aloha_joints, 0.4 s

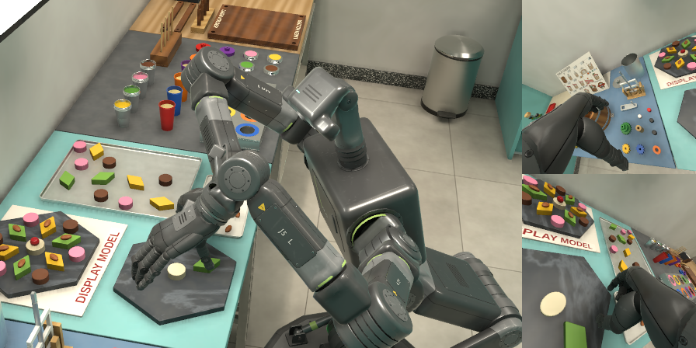R joints 141 10 -106 113 -78 103 -25, 446 -55 69, 0 0 -100, 49 -87 0, 32, tips 15 15 124, 15 79 126, 6 43 74, -10 41 65, -22 40 58. L joints 146 54 -84 92 91 -97 39, 546 288 300, 0 0 -100, -100 0 0, 96, tips 15 12 123, 21 -106 124, 4 -106 125, -13 -107 122, -28 -104 102. Torso joints 95. Base. Camera 687 1130 1139, -25 -76 -60, -96 26 7
[2.552, 0.934, -1.459, 1.614, 1.584, -1.693, 0.681, 1.00, 0.015, 0.012, 0.123, 0.021, -0.106, 0.124, 0.004, -0.106, 0.125, -0.013, -0.107, 0.122, -0.028, -0.104, 0.102, 2.463, 0.175, -1.855, 1.966, -1.368, 1.804, -0.440, 0.33, 0.015, 0.015, 0.124, 0.015, 0.079, 0.126, 0.006, 0.043, 0.074, -0.010, 0.041, 0.065, -0.022, 0.040, 0.058, 0.095, 0.000, 0.000, 0.000]

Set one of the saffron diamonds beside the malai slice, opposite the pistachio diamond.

[2.552, 0.936, -1.459, 1.614, 1.584, -1.693, 0.680, 1.00, 0.015, 0.012, 0.123, 0.021, -0.106, 0.124, 0.004, -0.106, 0.125, -0.013, -0.107, 0.122, -0.028, -0.104, 0.102, 2.545, 0.417, -2.040, 2.016, -1.375, 1.769, -0.469, 0.33, 0.015, 0.015, 0.124, 0.015, 0.079, 0.126, 0.006, 0.043, 0.074, -0.010, 0.040, 0.066, -0.022, 0.039, 0.059, 0.095, 0.000, 0.000, 0.000]
